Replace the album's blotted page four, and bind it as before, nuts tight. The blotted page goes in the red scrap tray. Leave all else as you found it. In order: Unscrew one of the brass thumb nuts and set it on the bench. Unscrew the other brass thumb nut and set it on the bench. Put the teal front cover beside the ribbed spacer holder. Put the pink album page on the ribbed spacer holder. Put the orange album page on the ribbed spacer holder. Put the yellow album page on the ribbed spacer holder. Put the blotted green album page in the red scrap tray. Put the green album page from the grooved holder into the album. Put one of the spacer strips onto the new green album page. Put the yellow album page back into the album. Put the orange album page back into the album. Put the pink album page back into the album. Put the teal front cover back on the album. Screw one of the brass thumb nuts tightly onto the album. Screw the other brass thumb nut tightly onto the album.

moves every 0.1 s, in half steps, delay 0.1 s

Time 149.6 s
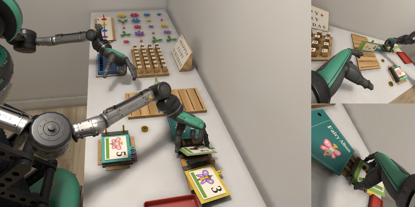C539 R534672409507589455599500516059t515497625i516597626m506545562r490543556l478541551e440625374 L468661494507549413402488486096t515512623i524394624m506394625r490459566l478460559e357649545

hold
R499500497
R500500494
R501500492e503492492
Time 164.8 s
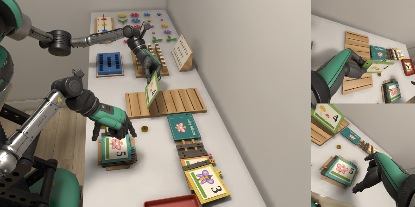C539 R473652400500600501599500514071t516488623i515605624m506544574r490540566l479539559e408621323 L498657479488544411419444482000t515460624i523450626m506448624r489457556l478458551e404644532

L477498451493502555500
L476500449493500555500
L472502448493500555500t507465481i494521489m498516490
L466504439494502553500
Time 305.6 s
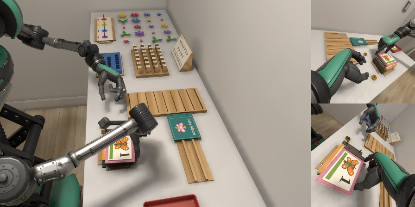C539 R488671411500600500490500599059t515496624i515597625m506544574r490540566l479539560e425631344 L462662461497558418400500503033t515477624i524429626m507429625r490459566l478461560e369646548

R488500504500496500500
R489500502500494500500
R490500503
R493500502500498500500
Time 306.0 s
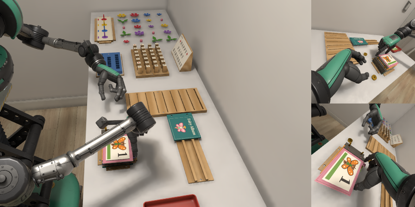C539 R486670412500600500486500599059t515496624i515597625m506544574r490540566l479539560e424631343 L462662461497558418400500503033t515477624i524429626m507429625r490459566l478461560e369646548

hold
hold
R500498500
R504498501
R508494503
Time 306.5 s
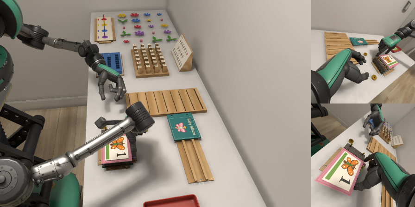C539 R485670412500600500485500599059t515496624i515597625m506544574r490540566l479539560e424631343 L462662461497558418400500503033t515477624i524429626m507429625r490459566l478461560e369646548

R506474502
R500454500500504500500t500499500i500501500
R492458504500522500500e492484476
R484474509500544500500t500498500i500502500
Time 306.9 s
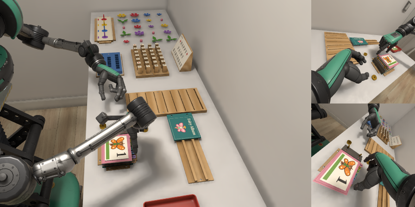C539 R486664413500600500488500599060t515496624i515598625m506544574r490540566l479539560e425628341 L462663461497558418400500503033t515477624i524429626m507429625r490459566l478461560e369646548

R479488512500556500500
R478496514501558498500t500498500i500502500
R478498514501558498500
R478500514500558500500t500498500i500502500
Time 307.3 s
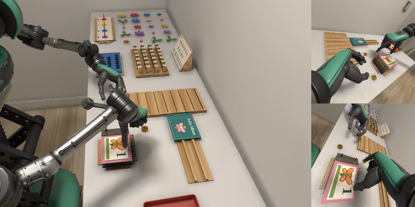C539 R482662415500600500523500597063t515494624i515600625m506544574r490540566l479539560e419628335 L462662461497558418400500503033t515477624i524429626m507429625r490459566l478461560e369646548

R478500514502560501500
R478500514502560501500t500498500i500501500
R478500514500558500500i500501500
R478500514500558500500t500498499i500502499
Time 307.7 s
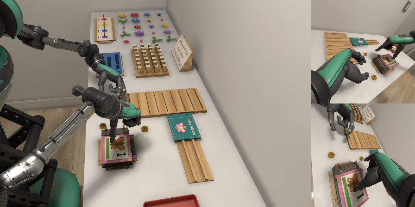C539 R477662418501600500566499575067t515491624i515602625m506544574r490540566l479539560e414628331 L462662461497558418400500503033t515477624i524429626m507429625r490459566l478461560e369646548

R478500514500560500500
R478500514500560500500i500503499
R478502514500560500500t500498500
R480506514500556500500t500500501i500503499
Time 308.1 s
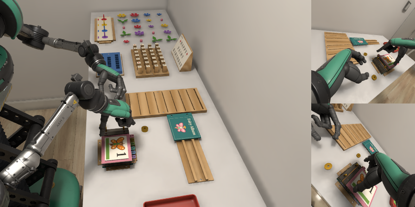C539 R472662421501600500592499539068t515490623i515601625m506544574r490540566l479539560e416634336 L462662461497558418400500503033t515477624i524429626m507429625r490459566l478461560e369646548

R486520510500538500500t500499500i500503499
R492532506499520502500t500499500
R497524501
R500508500
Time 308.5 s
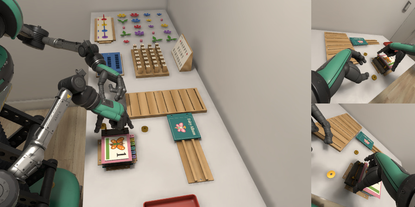C539 R470667423501600500599499516071t515488623i515605624m506544574r490540566l479539560e416638340 L462663461497558418400500503033t515477624i524429626m507429625r490459566l478461560e369646548

R500500500500500500500
hold
R500500500
R500508500
R500514500
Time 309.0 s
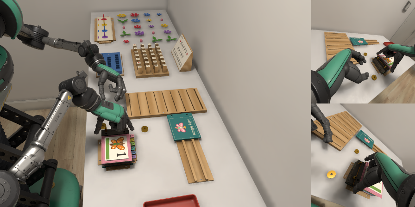C539 R470668423501600500599499515072t515488623i515605624m506544574r490540566l479539560e416639340 L462662461497558418400500503033t515477624i524429626m507429625r490459566l478461560e369646548

R500516500
R500516500e497496497
hold
hold
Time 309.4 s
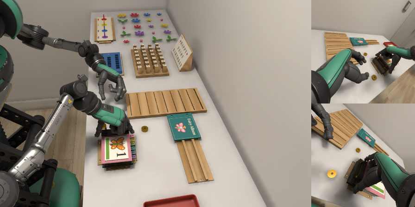C539 R470671423501600500599499515072t515488623i515605624m506544574r490540566l479539560e415638340 L462662461498558418400500503033t515477624i524429626m507429625r490459566l478461560e369646548

hold
Rt500504501i500497501
Rt500514503i500488503m500500498r500500498l500500499
Rt500505501i500497501m500500499r499500500l501500500
R498498499t500499500i500501500m500500501r500500501
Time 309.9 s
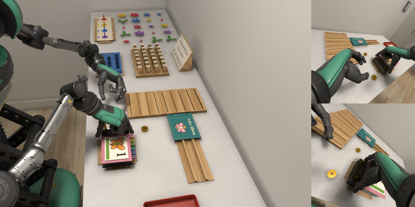C539 R470671423501600500599499515065t515493624i515600625m506544573r490540565l478539559e415638340 L462663461497558418400500503033t515477624i524429626m507429625r490459566l478461560e369646548

Rt500507502i500492502m500500501r500500501
R500498500t501517504i501480504m500500497r500500497l500500497
Rt501529503i501471503r500500497
Rt501533503i501471502r500500497
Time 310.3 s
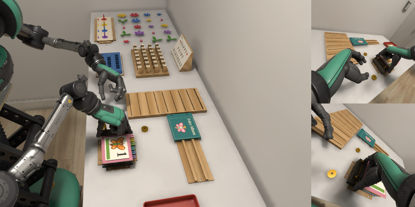C539 R470670423501600500599499515063t515492624i515598626m506544572r490540564l479539558e415638340 L462662461497558418400500503033t515477624i524429626m507429625r490459566l478461560e369646548

R498502499i501473502m500500497r500500497l501500498
Rt500532503m500500497l501501498
Rm500500497r500500497l501501498
R498502499m500500497r500500497l500500498
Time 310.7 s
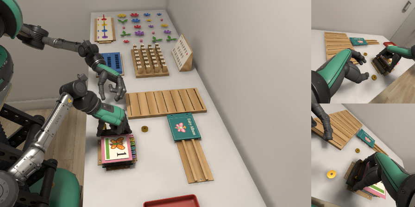C539 R470670423501600501599499515062t515492624i515596626m506544568r490540561l479540555e415638340 L462663461497558418400500503033t515477624i524429626m507429625r490459566l478461560e369646548

hold
Rt501532503m500500497r500501497l500500498
hold
hold
Ri501475502m500501498r500501499l500501499
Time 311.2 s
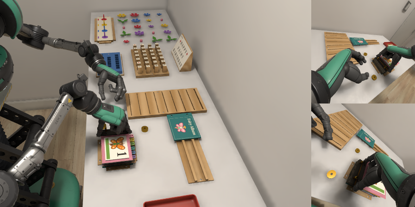C539 R470670423501600501599499515063t515493624i515596627m506544564r490541557l478541552e415638340 L462662461497558418400500503033t515477624i524429626m507429625r490459566l478461560e369646548

hold
hold
Rt502532503r499501499l500501499
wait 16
Rt501533503i500476502r500501500
hold
hold
hold
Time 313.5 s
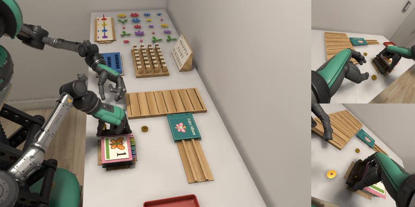C539 R470670423501600501599499515063t515493625i515596626m506545563r490543556l478542551e415638340 L462662461497558418400500503033t515477624i524429626m507429625r490459566l478461560e369646548

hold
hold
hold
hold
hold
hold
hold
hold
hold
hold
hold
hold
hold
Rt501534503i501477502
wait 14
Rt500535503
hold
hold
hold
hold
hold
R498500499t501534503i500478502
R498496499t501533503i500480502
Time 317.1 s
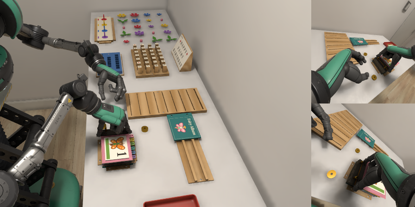C539 R470670423501600501599499515063t515493624i515596626m506545563r490543556l478542551e415638340 L462662461498558418400500503033t515477624i524429626m507429625r490459566l478461560e369646548

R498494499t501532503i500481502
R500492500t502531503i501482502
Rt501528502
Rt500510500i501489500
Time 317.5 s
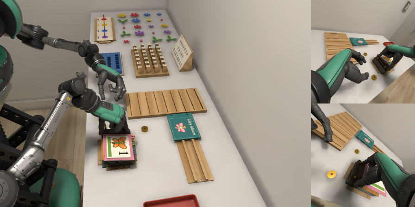C539 R469668423502600501599498516041t516508627i515584628m506545563r490543556l478542551e416638340 L462662461498558418400500503033t515477624i524429626m507429625r490459566l478461560e369646548

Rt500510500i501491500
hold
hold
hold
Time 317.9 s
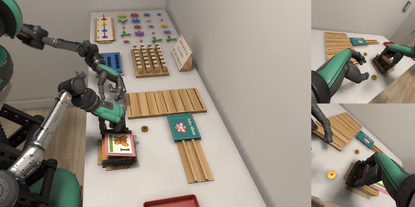C539 R470667423502600501599498516040t515507627i516579629m506545563r490543556l478542551e416638340 L462662461498558418400500503033t515477624i524429626m507429625r490459566l478461560e369646548

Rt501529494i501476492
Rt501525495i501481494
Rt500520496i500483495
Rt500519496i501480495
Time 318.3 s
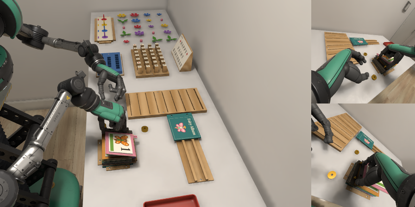C539 R470667423503600501599497516033t516514625i516580627m506545563r490543556l478542551e416638340 L462662461498558418400500503033t515477624i524429626m507429625r490459566l478461560e369646548

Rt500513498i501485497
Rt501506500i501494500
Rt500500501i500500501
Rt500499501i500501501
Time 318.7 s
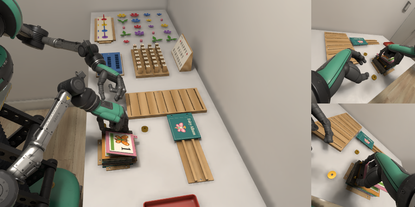C539 R470667423503600501599497516035t515513625i516580626m506545563r490543556l478542551e416638340 L462662461498558418400500503033t515477624i524429626m507429625r490459566l478461560e369646548

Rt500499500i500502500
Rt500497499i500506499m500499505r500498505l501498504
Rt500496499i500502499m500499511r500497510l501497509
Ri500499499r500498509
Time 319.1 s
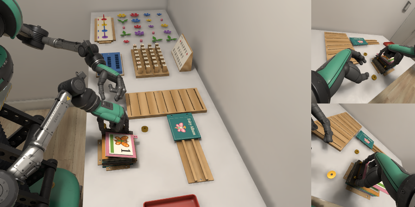C539 R470668423502600501599498516040t515509625i515585626m506544565r490541559l478541553e416638340 L462662461498558418400500503033t515477624i524429626m507429625r490459566l478461560e369646548

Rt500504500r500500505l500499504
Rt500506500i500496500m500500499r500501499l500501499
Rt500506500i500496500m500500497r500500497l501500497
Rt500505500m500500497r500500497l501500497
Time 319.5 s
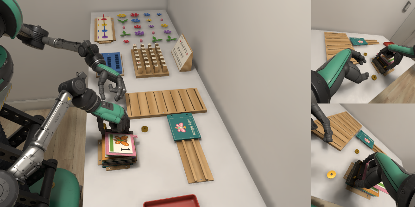C539 R470668423502600501599498516040t515510625i515586625m506544572r490541564l478539558e416638340 L462662461498558418400500503033t515477624i524429626m507429625r490459566l478461560e369646548

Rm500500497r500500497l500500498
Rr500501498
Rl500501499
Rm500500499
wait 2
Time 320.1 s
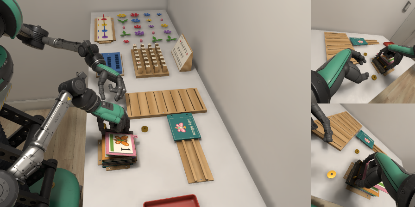C539 R470668423502600501599498516040t515510625i515587625m506544568r490541561l479540555e416638340 L462662461498558418400500503033t515477624i524429626m507429625r490459566l478461560e369646548

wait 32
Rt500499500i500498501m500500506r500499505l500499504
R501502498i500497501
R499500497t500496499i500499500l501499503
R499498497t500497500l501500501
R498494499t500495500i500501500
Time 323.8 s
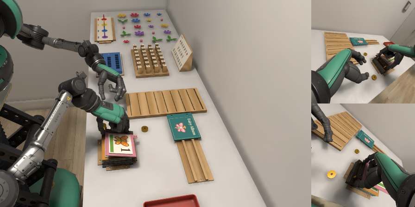C539 R470668423501600501599499516043t515507624i515587625m506544574r490540566l479539559e416638340 L462663461497558418400500503033t515477624i524429626m507429625r490459566l478461560e369646548

R496492499t500497500i499502500
R496492499t500499500
R496490499t500497500i500504500
R496488501t500499500i500502500
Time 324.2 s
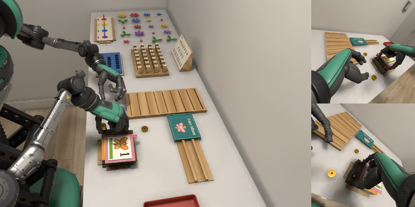C539 R469666423501600500599499515047t515505624i514588625m506544574r490540566l479539559e416637340 L462662461497558418400500503033t515477624i524429626m507429625r490459566l478461560e369646548

R496484501t500495500i501506500
R498480499t500498500i500502500
R501482496t500494500i500506500
R504484495
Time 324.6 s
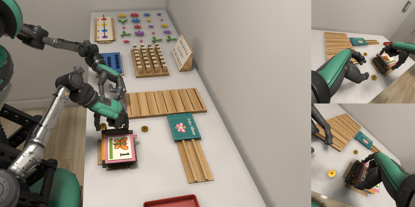C539 R468662422501600500599499515054t515500624i515594626m506544574r490540566l479539559e417636340 L462662461498558418400500503033t515477624i524429626m507429625r490459566l478461560e369646548

R504490495t500496500
hold
hold
hold
R490506480t500496500i500505500
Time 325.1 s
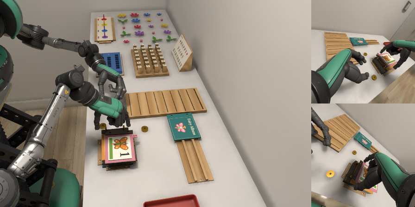C539 R469661422501600500599499515059t515496624i515597625m506544574r490540566l479539559e417636339 L462662461497558418400500503033t515477624i524429626m507429625r490459566l478461560e369646548

R482512462t500492498i500508498
R476514453
R476514453499498502500t500495499
R479516458t500498500
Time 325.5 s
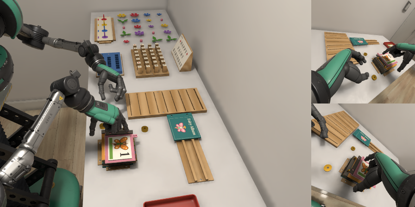C539 R465664414501600500599499515070t515489623i515605624m506544574r490540566l479539559e409632330 L462662461497558418400500503033t515477624i524429626m507429625r490459566l478461560e369646548

R483518464
R490516480
R496514494
R500510500
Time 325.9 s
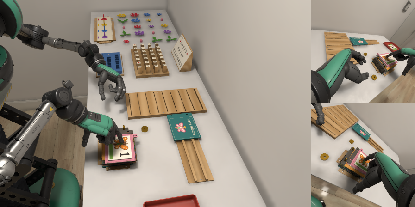C539 R462667408500600500599500516072t515488623i515605623m506544574r490540566l479539559e404629325 L462662461498558418400500503033t515477624i524429626m507429625r490459566l478461560e369646548

R500508500
R500506500
Ri501501500
R500502500
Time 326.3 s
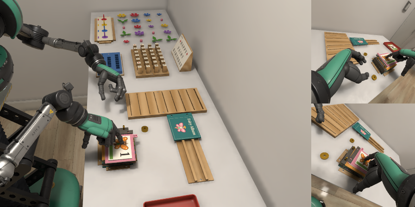C539 R462668408501600500599499516072t515488623i515606623m506544574r490540566l479539559e404629325 L462662461498558418400500503033t515477624i524429626m507429625r490459566l478461560e369646548

Ri501500500
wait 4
Ri501499500
Ri501497501
Ri501496501
Ri501494502
Ri501493502
Ri501492503
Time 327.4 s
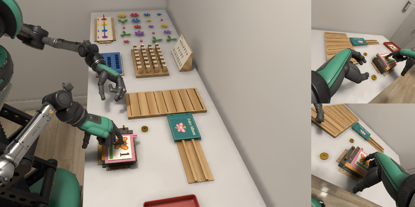C539 R462668408501600500599499516071t515488623i515604624m506544574r490540566l479539559e404629325 L462662461498558418400500503033t515477624i524429626m507429625r490459566l478461560e369646548

Ri501491503
Ri500490503
Ri500490502
hold
hold
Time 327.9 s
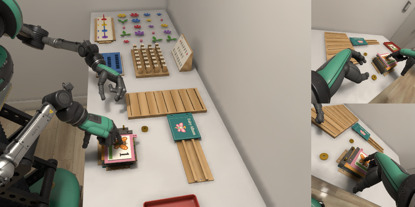C539 R463668408501600500599499516069t515488623i515600625m506544574r490540566l479539559e404629325 L462662461498558418400500503033t515477624i524429626m507429625r490459566l478461560e369646548

Ri501492502
hold
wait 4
Ri501494501
hold
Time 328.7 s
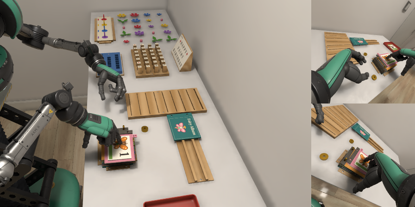C539 R463668408502600500599498516068t515488623i515598626m506544574r490540566l479539559e404629325 L462662461498558418400500503033t515477624i524429626m507429625r490459566l478461560e369646548

Ri501495501
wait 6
Ri500494501
hold
hold
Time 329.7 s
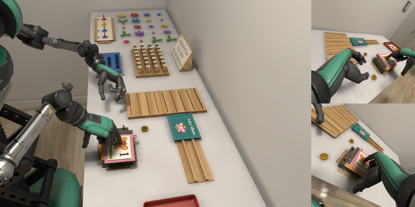C539 R463668408502600500599498516068t515488623i515599625m506544574r490540566l479539559e404629325 L462662461498558418400500503033t515477624i524429626m507429625r490459566l478461560e369646548

hold
Ri501493502
hold
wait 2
Ri501494501
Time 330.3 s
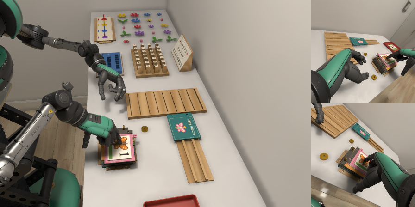C539 R463668408502600500599498516068t515488623i515598626m506544574r490540566l479539559e404629325 L462662461498558418400500503033t515477624i524429626m507429625r490459566l478461560e369646548

hold
Ri500495501
hold
hold
Ri501495501
Ri501496501
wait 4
R494506498
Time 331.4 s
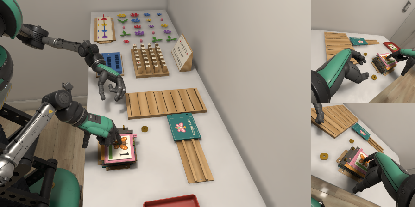C539 R462668408501600500599499516068t515488623i515599626m506544574r490540566l479539559e404629325 L462662461498558418400500503033t515477624i524429626m507429625r490459566l478461560e369646548

R491506497i500496501
R489506496499498504500i500496501
R488506498
R488506498499498502500
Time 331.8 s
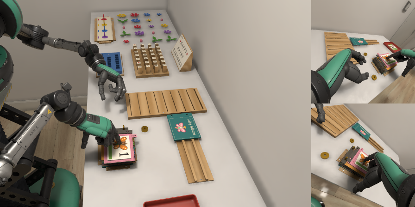C539 R461668408501600500599499517069t515488623i515601625m506544574r490540566l479539559e403628324 L462662461498558418400500503033t515477624i524429626m507429625r490459566l478461560e369646548

R490506499
R493506502499498504500
R494504506
R495504507i501495501
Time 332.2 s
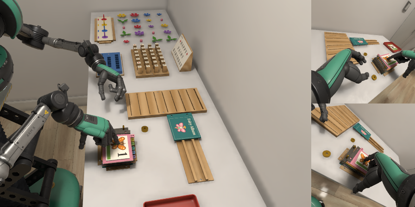C539 R460668408501600500598499518070t515488623i515601625m506544574r490540566l479539559e403628324 L462662461498558418400500503033t515477624i524429626m507429625r490459566l478461560e369646548

R497504508
R500506506
R500506506
R499506502i502495501
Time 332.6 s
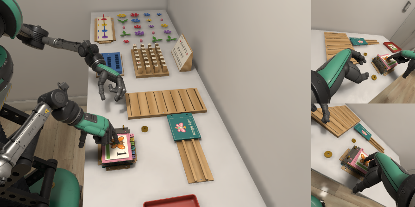C539 R460668409502600500598499518069t515488623i514600625m506544574r490540566l479539559e403630325 L462662461498558418400500503033t515477624i524429626m507429625r490459566l478461560e369646548

R498506499i503495502
R499506496
R499504496i503494502
R499500497
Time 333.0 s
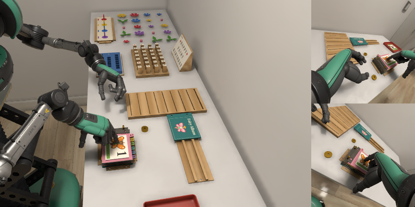C539 R460668408502600500598498518069t515488623i516599626m506544574r490540566l479539559e403629324 L462662461498558418400500503033t515477624i524429626m507429625r490459566l478461560e369646548

R500494500
R504486506i500496501
R507480511i500499500
R506484508i498507498
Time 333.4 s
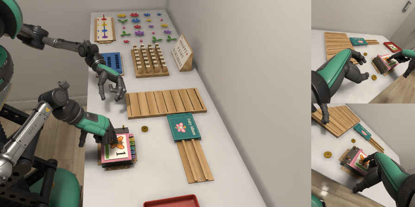C539 R460667409500600500598500518066t515488623i517595627m506544574r490540566l479539559e404629325 L462663461497558418400500503033t515477624i524429626m507429625r490459566l478461560e369646548

Ri498510497
R500498500502502501500i498509498
hold
R498500499500500500500
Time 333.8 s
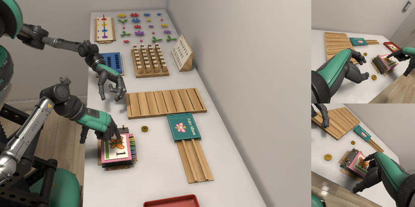C539 R461665410500600500598500518071t515488623i515605624m506544574r490540566l479539559e405630326 L462662461498558418400500503033t515477624i524429626m507429625r490459566l478461560e369646548

Ri500501500
R496508501500502500500
R492516497e497498497
R492516497500502500500e496496494
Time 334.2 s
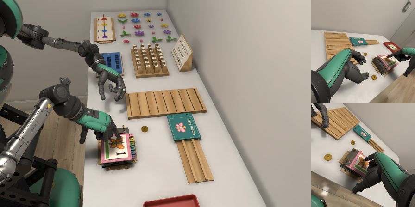C539 R460666410500600500599500517071t515488623i515605624m506544574r490540566l479539559e405630326 L462662461497558418400500503033t515477624i524429626m507429625r490459566l478461560e369646548

R496512499
R498508499
R498508499
R500506500
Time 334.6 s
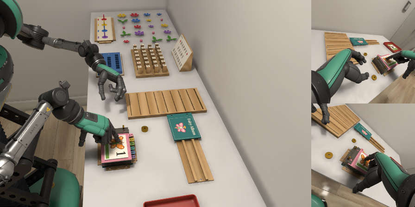C539 R459668409500600500599500516072t515488623i515606624m506544574r490540566l479539559e404629325 L462662461498558418400500503033t515477624i524429626m507429625r490459566l478461560e369646548

hold
R501502503
R501502504
R500504506i501499500
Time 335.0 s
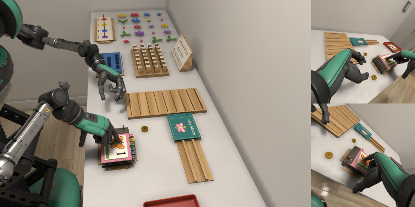C539 R459668410500600500599499516072t515488623i514606623m506544574r490540566l479539559e405630326 L462662461498558418400500503033t515477624i524429626m507429625r490459566l478461560e369646548

R500502506
R501502504
Ri502499501
R499502502
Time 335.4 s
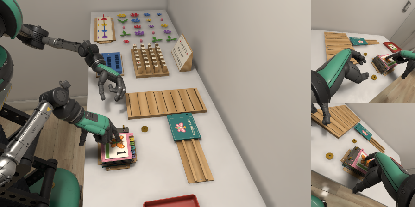C539 R460669411501600500599499516072t515488623i515606623m506544574r490540566l479539559e405631327 L462662461498558418400500503033t515477624i524429626m507429625r490459566l478461560e369646548

hold
R500502500
R501502496i502498500
R500502494
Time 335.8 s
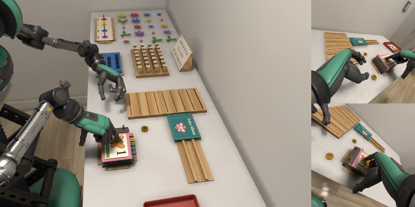C539 R460668410501600500599499516072t515488623i515606624m506544574r490540566l479539559e405630326 L462662461498558418400500503033t515477624i524429626m507429625r490459566l478461560e369646548

R500504494i501499500
hold
R499502497i499497501
R501498498i499495502
